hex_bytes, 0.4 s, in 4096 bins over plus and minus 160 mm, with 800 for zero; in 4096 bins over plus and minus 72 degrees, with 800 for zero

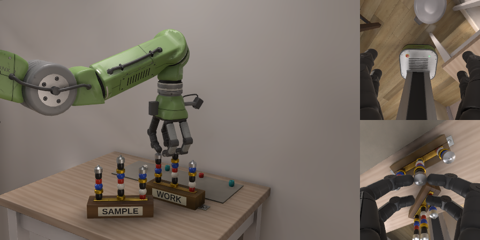R -19 310 936, 0 100 0, 52 0 -86, 17, tips 18 -16 130, 18 18 130, -18 16 130, -18 -16 130. L -562 266 1033, 0 100 0, 98 0 18, 126, tips 18 74 147, 18 -74 147, -18 -74 147, -18 74 147. Base. Camera 1253, 1 23 97, 100 -3 0

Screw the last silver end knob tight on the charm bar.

7FE80380480080080BF9D8008467CA8007647B18007687AD8008987AD800800800800800800000800800800800800800800800800800800800800800800
